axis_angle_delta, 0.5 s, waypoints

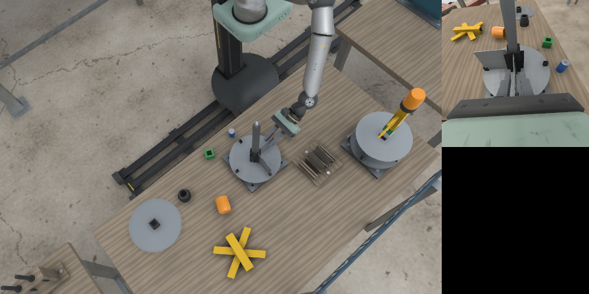R 564 -362 805, -3 -83 -55, -100 4 0, 19. Base. Camera 959 -832 2178, -34 21 -92, 64 76 -7

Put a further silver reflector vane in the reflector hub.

position: 5.3 4.1 15.1; rotation: 0.10 0.02 0.99 21.9
base: 0.0 0.0 0.0
